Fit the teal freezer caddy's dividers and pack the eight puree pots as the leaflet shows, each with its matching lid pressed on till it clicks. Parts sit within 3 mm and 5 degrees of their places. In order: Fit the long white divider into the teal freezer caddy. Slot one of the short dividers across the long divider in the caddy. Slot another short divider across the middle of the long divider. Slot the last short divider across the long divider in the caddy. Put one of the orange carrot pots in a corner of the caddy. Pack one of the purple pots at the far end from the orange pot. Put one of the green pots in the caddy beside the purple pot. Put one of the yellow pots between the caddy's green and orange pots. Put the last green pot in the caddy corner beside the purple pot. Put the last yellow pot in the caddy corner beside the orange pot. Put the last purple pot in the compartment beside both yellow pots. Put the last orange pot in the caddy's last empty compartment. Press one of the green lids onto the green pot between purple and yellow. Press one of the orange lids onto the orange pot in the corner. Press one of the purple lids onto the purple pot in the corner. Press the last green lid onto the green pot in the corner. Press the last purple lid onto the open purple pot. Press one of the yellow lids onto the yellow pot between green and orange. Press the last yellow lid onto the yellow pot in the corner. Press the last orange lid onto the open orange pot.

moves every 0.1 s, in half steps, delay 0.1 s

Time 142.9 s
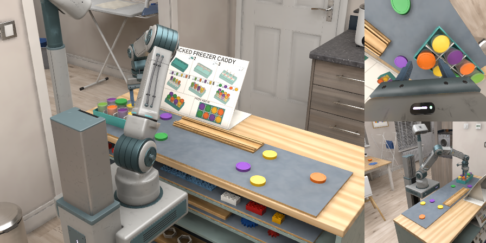C526 R449702704500600500402500483068e477613626

R582522542e540534526
R573552535e541542532
R556570528
R536568517
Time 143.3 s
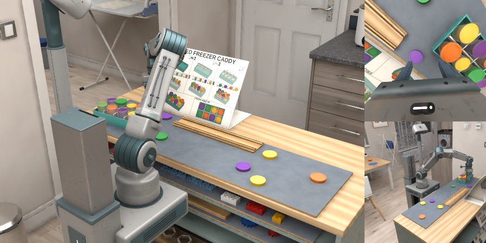C526 R465708712500600500402500483068e485620632

R522550510
R511528506
R505510502
hold
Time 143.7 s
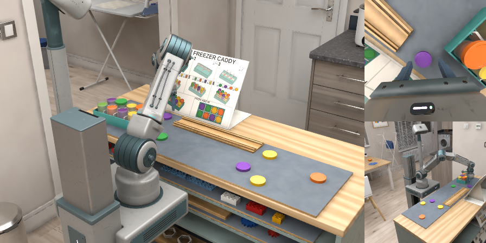C526 R469717714500600500401500483068e487624635

hold
hold
R503514503
R506530504
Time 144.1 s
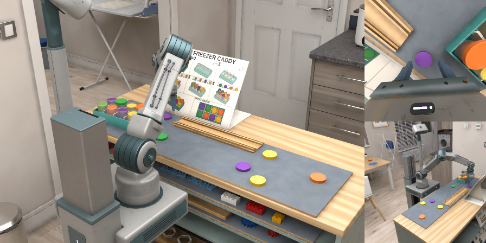C526 R469718714500600500402500483068e487624635

R506538504
R504534500
R502518499
hold
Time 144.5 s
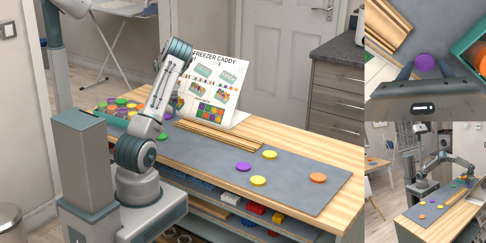C526 R470724714500600500401500483068e487627637

R500500500
R500500500500500500471
hold
hold
hold
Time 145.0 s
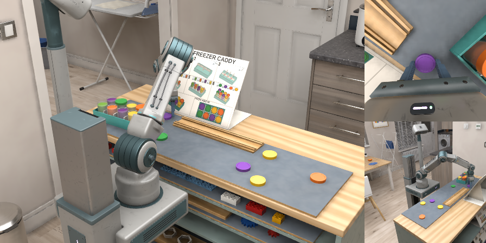C526 R470724714500600500402500483053e488627637

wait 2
R500492500
R498480501
R480454504
R456432509
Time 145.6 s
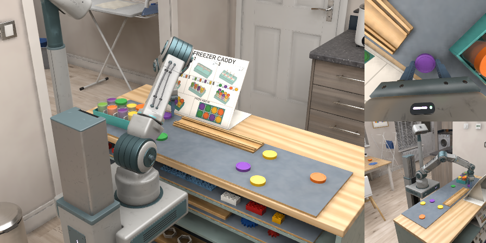C526 R470722715500600500401500483053e486625636

R432422515
R422428517
R414436519
R408446519e455502518
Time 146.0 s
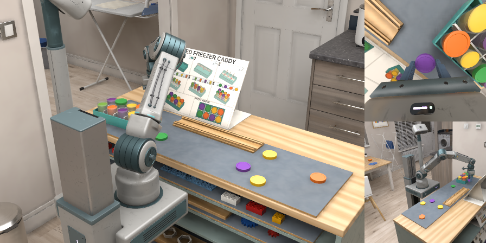C526 R456707718500600500402500483053e478622637

R400464521e453512527
R396482522e447520533
R392490524e441524535
R392492522e437528535
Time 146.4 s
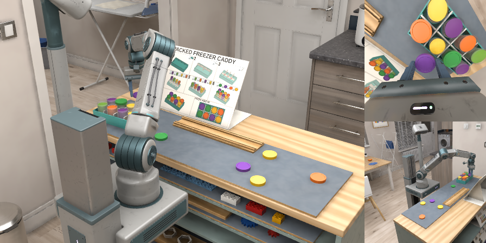C526 R436700722500600500402500483053e467625643

R394492523e434530534
R399492523e433534532
R418492517e443530525
R439496512
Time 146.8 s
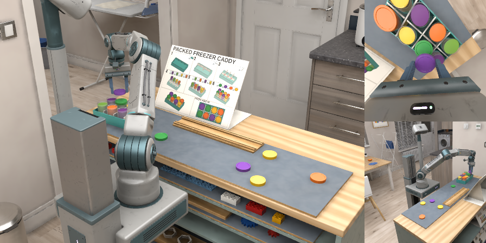C526 R414698727500600499401500483053e454632650

R470498507502500499500
hold
R500500500
hold
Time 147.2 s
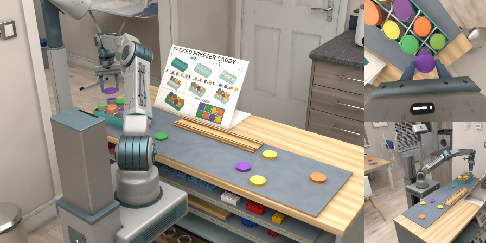C526 R409698728500600500401500483053e451633651

hold
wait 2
R501512497
R502524495
R504530494
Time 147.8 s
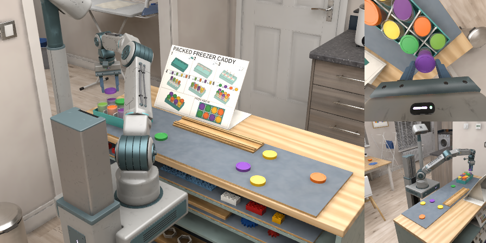C526 R409700728500600500402500483053e451633651

R503528497
R502524499
R502520499
R502518499
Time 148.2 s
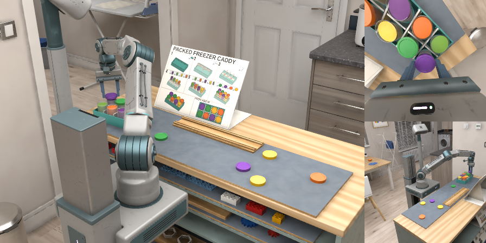C526 R409705727500600500402500483053e452634651

R502520499
R500522500
R500524500
hold
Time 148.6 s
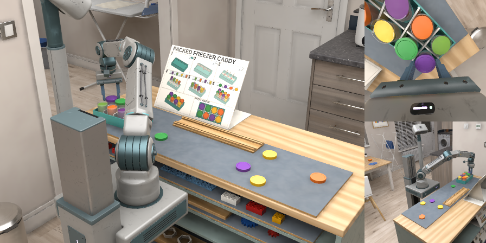C526 R409707727500600501401500483053e452634652

R500522500
R500512500
R500500500
R500492500
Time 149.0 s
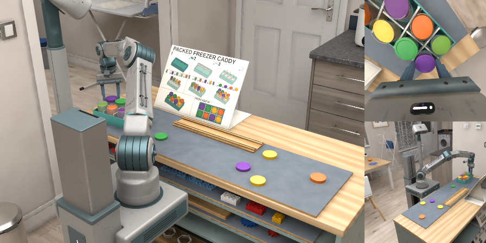C526 R409708727500600501401500483053e452635651

R500486500
R499484498
hold
hold
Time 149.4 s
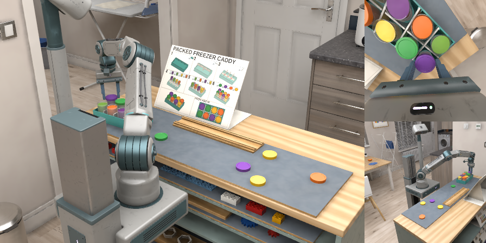C526 R409706727500600500402500483053e452634651

hold
hold
R500506500
R500510500
R500512500
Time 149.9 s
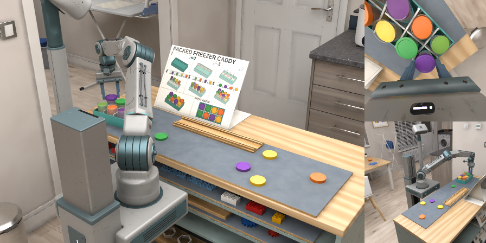C526 R409707727500600500402500483053e452634651

R500508500500500500515
hold
hold
hold
